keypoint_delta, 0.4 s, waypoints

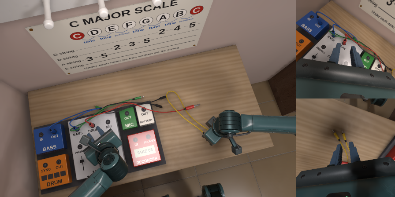R 228 947 130, -2 100 -2, -73 -3 -68, 20. L -196 865 120, -45 70 55, 77 0 64, 28. Base. Camera 1039, -1 96 27, 100 1 0

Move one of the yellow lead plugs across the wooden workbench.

R501579498503499506506501503 L500500500
